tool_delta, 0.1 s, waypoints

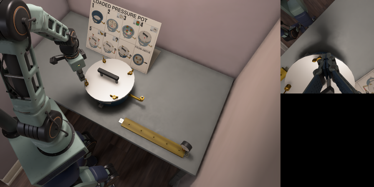R -284 916 585, 0 100 -1, -56 1 83, 0. Camera 1072, 0 88 48, 100 0 0

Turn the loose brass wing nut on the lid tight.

R465476501499499499501
